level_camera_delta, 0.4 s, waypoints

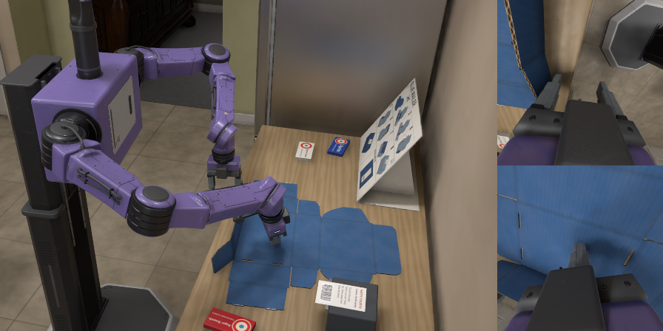R 103 1013 1205, 14 95 29, 30 24 -92, 0. L -44 1007 1421, 5 100 -1, -99 5 13, 70. Base. Camera 1031, 2 54 84, 100 -3 0

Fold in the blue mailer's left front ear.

R500504500500500500500 L564499483488500501501 B500500500
